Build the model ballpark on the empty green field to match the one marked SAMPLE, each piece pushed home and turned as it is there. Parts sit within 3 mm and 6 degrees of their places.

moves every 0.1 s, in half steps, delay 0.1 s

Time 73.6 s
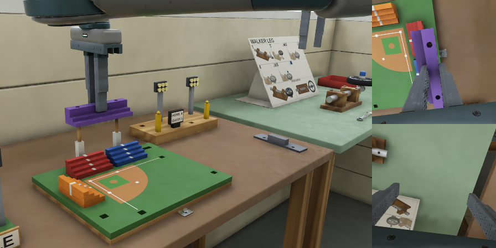C517 R609528580500600500437500422128e690484565 L452557453500600500428500570019e463493368

L502512496
L500512496
L500512496
L500514498
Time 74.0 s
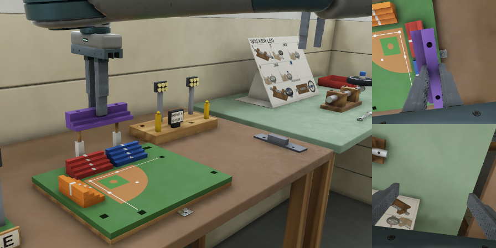C517 R609528580500600500437500422128e690484565 L452559452500600500428500570019e464494368

L500514498e500500504
L500514498
L500512498
L502512498
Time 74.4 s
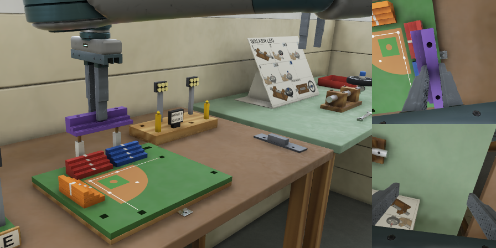C517 R609528580500600500437500422128e690484565 L452562452500600500428500570019e464495368

L502512498
L500512498
L500512498
L500512498
